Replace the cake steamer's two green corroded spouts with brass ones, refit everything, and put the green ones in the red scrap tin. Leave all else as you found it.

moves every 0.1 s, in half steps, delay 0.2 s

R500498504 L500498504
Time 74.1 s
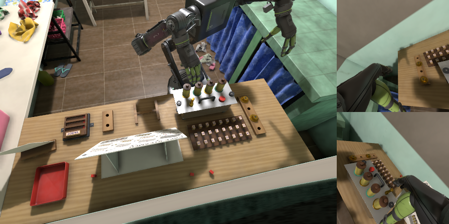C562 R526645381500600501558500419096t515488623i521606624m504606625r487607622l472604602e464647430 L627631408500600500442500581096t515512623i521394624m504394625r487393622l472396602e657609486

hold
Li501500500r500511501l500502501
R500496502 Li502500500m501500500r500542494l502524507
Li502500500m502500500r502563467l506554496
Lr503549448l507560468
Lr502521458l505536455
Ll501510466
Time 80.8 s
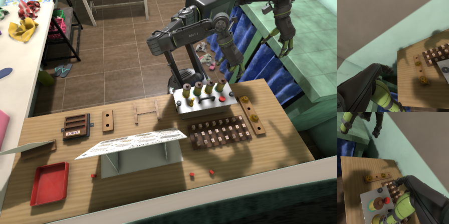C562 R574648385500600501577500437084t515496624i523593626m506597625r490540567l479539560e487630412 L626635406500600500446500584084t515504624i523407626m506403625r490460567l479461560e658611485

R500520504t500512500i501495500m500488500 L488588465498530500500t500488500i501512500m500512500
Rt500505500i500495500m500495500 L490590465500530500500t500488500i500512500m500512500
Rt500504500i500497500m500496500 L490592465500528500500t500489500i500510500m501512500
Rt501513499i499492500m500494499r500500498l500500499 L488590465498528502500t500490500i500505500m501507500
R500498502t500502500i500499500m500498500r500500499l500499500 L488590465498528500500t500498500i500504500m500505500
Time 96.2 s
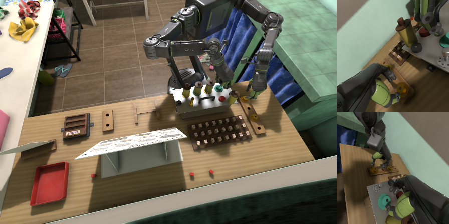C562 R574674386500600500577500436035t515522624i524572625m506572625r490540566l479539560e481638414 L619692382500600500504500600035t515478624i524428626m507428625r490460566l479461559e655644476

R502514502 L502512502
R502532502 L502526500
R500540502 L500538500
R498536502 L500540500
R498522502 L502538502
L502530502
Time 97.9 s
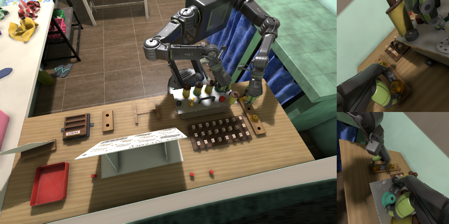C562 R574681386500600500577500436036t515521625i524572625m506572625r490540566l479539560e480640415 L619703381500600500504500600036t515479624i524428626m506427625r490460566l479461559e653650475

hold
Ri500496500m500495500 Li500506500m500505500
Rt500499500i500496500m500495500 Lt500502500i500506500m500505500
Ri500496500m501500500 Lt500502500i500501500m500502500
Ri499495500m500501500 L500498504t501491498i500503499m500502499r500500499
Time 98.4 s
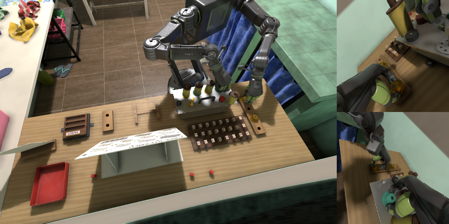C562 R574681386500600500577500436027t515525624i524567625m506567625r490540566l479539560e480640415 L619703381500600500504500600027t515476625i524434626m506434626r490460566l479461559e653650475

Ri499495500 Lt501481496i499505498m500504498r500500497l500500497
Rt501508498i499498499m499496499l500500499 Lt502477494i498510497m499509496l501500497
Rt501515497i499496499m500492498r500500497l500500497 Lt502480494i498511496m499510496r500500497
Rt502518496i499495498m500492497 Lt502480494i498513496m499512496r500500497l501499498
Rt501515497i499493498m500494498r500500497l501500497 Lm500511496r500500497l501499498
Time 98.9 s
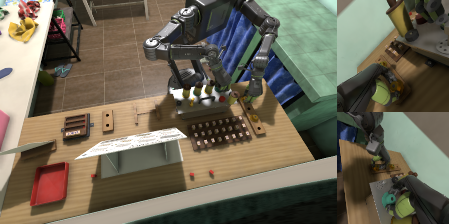C562 R574681386500600500577500436025t515525624i524565625m506565625r490540565l479539558e480640415 L619703381500600500504500600024t515473624i523434625m506434625r490460563l479461557e653650475

Ri499492498m500493498r500500497l501501498 Lr500500497l500500498
Rl501501498 Lr500500497l500500498
Rt501515496r500500497l500500498
Lt501479494r500499497l500499498
Rr500501497l500500498
hold
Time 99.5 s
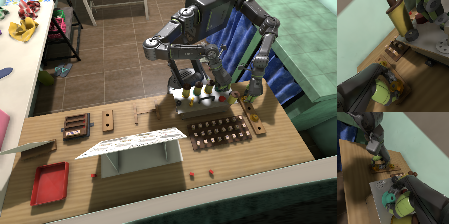C562 R574681386500600500577500436024t515526624i524564626m507565625r490540560l479540554e480640415 L619703381500600500504500600023t515473624i523435625m506435625r490460559l479460553e653650475

Lr500499499l500499499
Rr499501498l500501499
hold
Lr499498499
Rr500502499l500501499
hold
R500494504 L500494502
R500474504 L500476504
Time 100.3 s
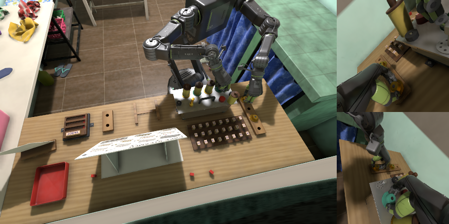C562 R574681386500600500577500436024t515526624i524564626m507565625r490543556l478542551e480640415 L619703381500600500504500600024t515473624i523435625m506435625r490457556l478458551e653650475

R500450502 L503452506
R500430504e506478497 L508432513
R498418504t501516496i499492497m499492497e506472497 L513424527
R488414503t501518495i499491497m499491496 L524424546
R474418501500502500500t501520494i499490497m499490496 L535432560
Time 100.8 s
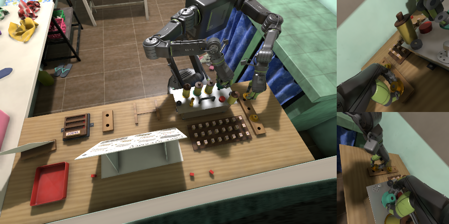C562 R574668386500600500577500436024t515526624i524564625m506565625r490543556l478542551e482636414 L620691384500600499504501600024t515473624i523435625m506435625r490457556l478458551e657643477

R453424495500510500500t502521494m500490496 L541440572
R433432494500518500500i498490497 L541446578502502502500
R419444493500522500500 L544450579
R410454492500522500500 L544450579
R409460493500520502500 L543450577
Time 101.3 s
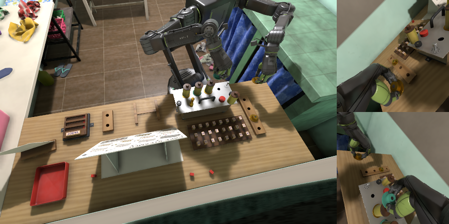C562 R559649384501600500569499428023t515526624i524564625m506565625r490543556l478542551e476634419 L631675402500600499505501600024t515473624i523435625m506435625r490457556l478458551e674635492

R414462492500518502500 L545450577500502500500
R431468494500516500500 L545450577
R449476496500512500500 L546450579
R474486499 L546450579
R492494501 L545452577502502502500i499511497
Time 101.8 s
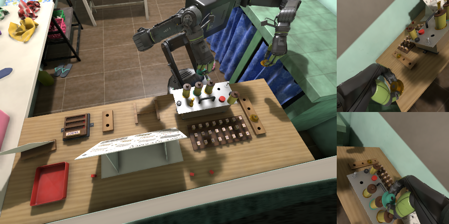C562 R538641382501600500556499417023t515526624i524564625m506565625r490543556l478542551e468636426 L643662423500600499506501600024t515473624i523435625m506435625r490457556l478458551e686630511

L543452575
L541452572
L533462561
L525470545
L513482525
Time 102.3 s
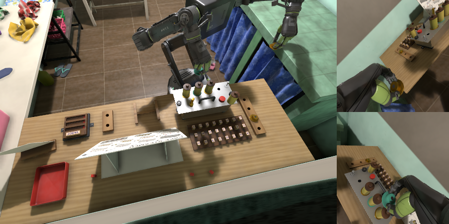C562 R537640381500600500556500417023t515526624i524564625m506565625r490543556l478542551e467636427 L655650442500600500506501600023t515473624i524435625m506435625r490457556l478458551e692628530

L505494509
hold
hold
hold
hold
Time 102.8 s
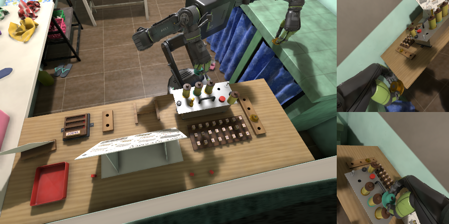C562 R537640381500600500556500417023t515526624i524564625m506565625r490543556l478542551e467636427 L656648445500600500507500600023t515473624i524435625m506435625r490457556l478458551e692627533

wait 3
B500498500
B500492499
L500498502 B500484498
B500475496
B500466495
B500459495
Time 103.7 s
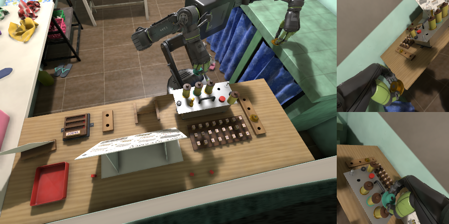C562 R534640379500600499556500417023t515526624i524564625m506565625r490543556l478542551e462636423 L653648443499600500507500600023t515473624i524435625m506435625r490457556l478458551e687627528

B500453494
Lt503478493m500510496 B500449493
B501445493
B501442493
B500439492
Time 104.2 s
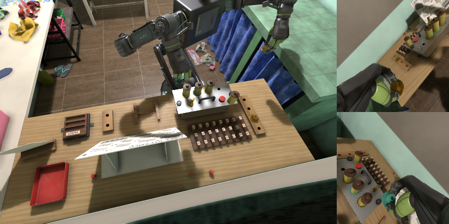C562 R509640365500600500554500416023t515526624i524564625m506565625r490543556l478542551e438636410 L630648426500600500509500600023t515473624i524435625m506435625r490457556l478458551e666627510

B500439492
B500441492
B500443493
B500446493
B500450494
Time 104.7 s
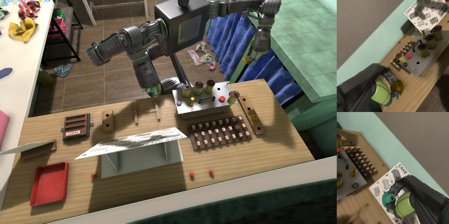C562 R477640347500600500551500414023t515526624i524564625m506565625r490543556l478542551e408636395 L600648404500600500512500599023t515473624i524435625m507435625r490457556l478458551e638627487

B500457494
B500463495
L503498506 B500470496
B500479497
B500487498
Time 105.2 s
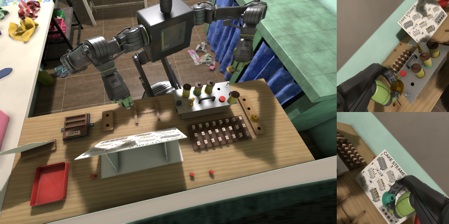C562 R454640335500600500549500413023t515526624i524564625m506565625r490543556l478542551e387636385 L578648389500600500514500599023t515473624i524435625m507435625r490457556l478458551e619628473

hold
hold
hold
hold
R494500501500502500500
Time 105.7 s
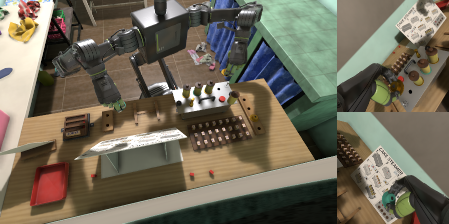C562 R450640333500600500549500413023t515526624i524564625m506565625r490543556l478542551e384636383 L574648387500600500515500599023t515473624i524435625m507435625r490457556l478458551e616628471

hold
hold
hold
R498496502 L502500504
R481498494496506500500 L500516502500502500500
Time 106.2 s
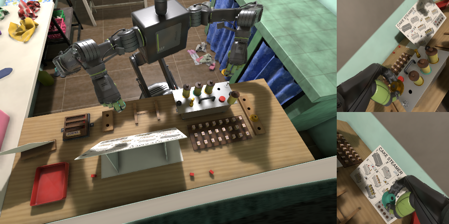C562 R449640333500600500548500412023t515526624i524564625m506565625r490543556l478542551e384636384 L573648386500600500515500599023t515473624i524435625m507435625r490457556l478458551e616627470

R460502483494514499500 L498536500500506500500
R438504471492522499500 L498556500500508500500
R421504461488526499500 L500570498500510500500
R412506458488528499500 L500576498498510500500
R412506458488530499500 L500576498498510500500
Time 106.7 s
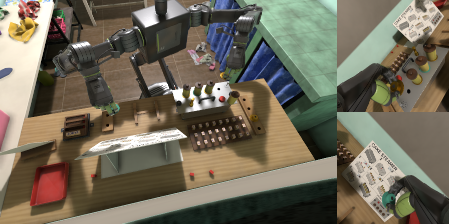C562 R439642327500600495537495407023t515526624i524564625m506565625r490543556l478542551e379639390 L573658386500600500519500598023t515473624i524435625m507435625r490457556l478458551e617633471

R412506458486530500500 L500562498500508500500
R412506458486530500500 L500544500500506500500
R412508458486530498500 L500522502
R414508458486530498500e494512519
R416510457486530500500 Le500496500
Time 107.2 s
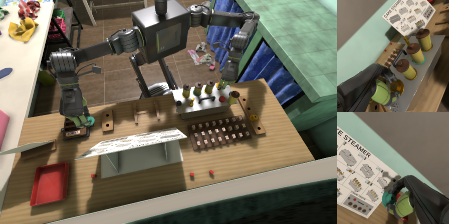C562 R414644314498599483510483402023t515526624i524564625m506565625r490543556l478542551e375643398 L573675385500600500527500596023t515473624i524435625m507435625r490457556l478458551e618641473

R416514456486532500500
R420522453486532500500
R424530453488530499500
R428536452488526501500e504504498
R430542450490522503500e505504489
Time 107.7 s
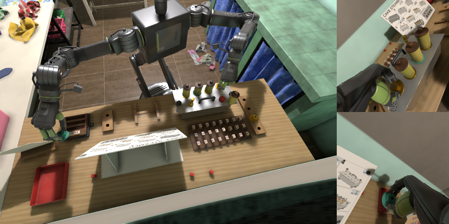C562 R390649300493596472481471406023t515526624i524564625m506565625r490543556l478542551e373643401 L573675385500600500527500596023t515473624i524435625m507435625r490457556l478458551e618641473

R436546449492518503500
R442552448494516503500
R446558448494516503500
R450564450492514503500
R454566451492514503500
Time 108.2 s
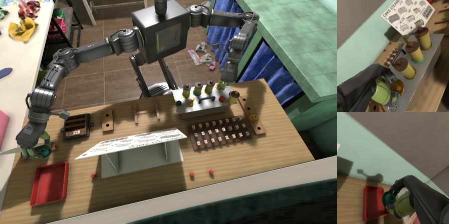C562 R371663286486594468464465414023t515526624i524564625m506565625r490543556l478542551e376643396 L573675385500600500527500596023t515473624i524435625m507435625r490457556l478458551e618641473

R454566451494514503500
R456564451494514503500
R458564451494514503500
R467552460496512502500
R479536472496508500500
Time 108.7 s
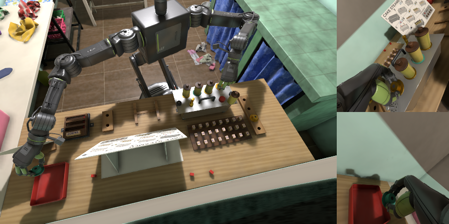C562 R357682272479592465454460421023t515526624i524564625m506565625r490543556l478542551e385643382 L573675385500600500527500596023t515473624i524435625m507435625r490457556l478458551e618641473

R490516487496504500500
R498502498
hold
L500498502
hold
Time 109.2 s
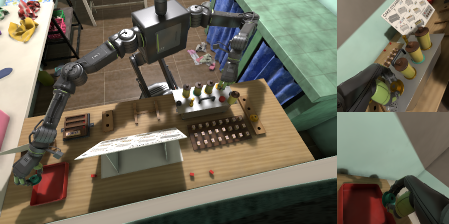C562 R352689266477591465450458424023t515526624i524564625m506565625r490543556l478542551e390644376 L573675385500600500527500596023t515473624i524435625m507435625r490457556l478458551e618641473

hold
R504496502
L500498502
hold
hold
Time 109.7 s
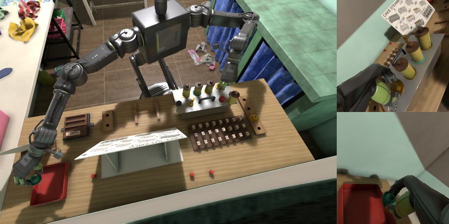C562 R352690266477591465450458424023t515526624i524564625m506565625r490543556l478542551e390644376 L573675385500600500527500596023t515473624i524435625m507435625r490457556l478458551e618641473

L502504504
L503510506
L501514506
L500514504
L500516502
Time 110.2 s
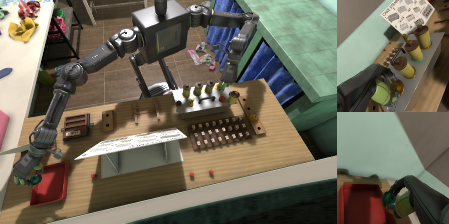C562 R352689266477591465450458424023t515526624i524564625m506565625r490543556l478542551e390644376 L573678385500600500527500596023t515473624i524435625m507435625r490457556l478458551e618642473

L500516502
L500508504
hold
hold
L502500502
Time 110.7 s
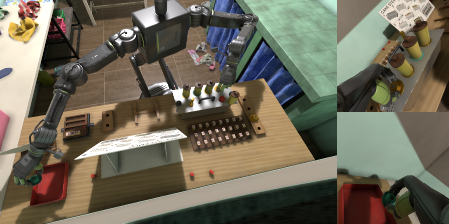C562 R352689266477591465450458424023t515526624i524564625m506565625r490543556l478542551e390644376 L573681385500600500527500596023t515473624i524435625m507435625r490457556l478458551e618643474

Lt502483496i498509498m500507498
Lt501494499i499503499m500502499
L500502504t500501500i500499500m500499500
Lt500503500i500497500m500497500
Lt500505500i500495500m500495500
L502496502t500505500i500493500m500494500r500502504l501502502
L500492502t500503500r500501503l500501503
L500492502m500498500r500502507l500502506
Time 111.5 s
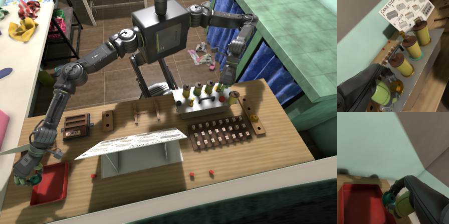C562 R352689266477591465450458424023t515526624i524564625m506565625r490543556l478542551e390644376 L573681385500600500527500596032t515478625i524431625m507430625r490457556l478458551e618643474

Lt500499500i499500500r500500504
Li500501500m500501500r500500504l500500503
Lr500500502l501500502
Lr500500502
hold
